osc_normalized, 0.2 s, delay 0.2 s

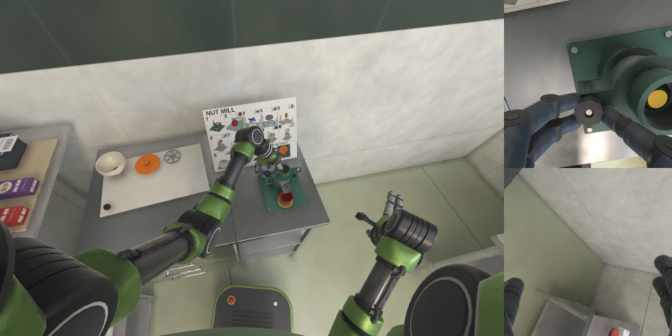R 388 -391 246, 69 -38 -62, 55 -30 78, 126, tips 0 -75 146, 12 74 147, -12 74 147. L 591 -28 131, 0 -1 -100, 1 -100 1, 18, tips 0 20 144, 12 -16 145, -12 -13 145. Base. Camera 103 4 918, 54 4 -84, 7 -100 0

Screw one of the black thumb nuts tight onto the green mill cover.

[0.000, 0.000, 0.000, 0.000, 0.000, 0.000, -1.00, 0.000, 0.000, 0.000, 0.000, 0.000, 0.000, 0.000, 0.000, 0.000, 0.006, -0.001, 0.000, -0.003, -0.008, -0.155, 0.67, 0.000, 0.039, 0.007, 0.000, -0.033, 0.008, 0.000, -0.032, 0.008, 0.000, 0.000, 0.000]
